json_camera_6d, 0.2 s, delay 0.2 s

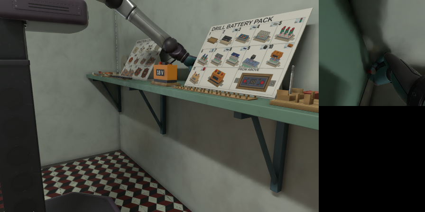R 212 -123 1082, 33 86 -39, 86 -10 51, 1, tips 15 36 124, 16 60 125, 7 44 65, -10 41 57, -21 41 52. Base. Camera 907, 0 -98 -19
{"arm": {"position": [0.212, -0.123, 1.082], "rotation": [-0.397, 0.501, 0.769, 0.855, -0.102, 0.508], "gripper": 0.001, "thumb": [0.015, 0.036, 0.124], "index": [0.016, 0.060, 0.125], "middle": [0.007, 0.044, 0.065], "ring": [-0.010, 0.041, 0.057], "little": [-0.021, 0.041, 0.052]}, "base": [0.000, 0.000, 0.000]}

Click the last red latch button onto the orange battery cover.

{"arm": {"position": [0.172, -0.178, 1.053], "rotation": [-0.397, 0.501, 0.769, 0.855, -0.103, 0.508], "gripper": 0.000, "thumb": [0.017, 0.052, 0.118], "index": [0.019, 0.045, 0.120], "middle": [0.007, 0.045, 0.062], "ring": [-0.011, 0.042, 0.056], "little": [-0.021, 0.041, 0.051]}, "base": [0.000, 0.000, 0.000]}
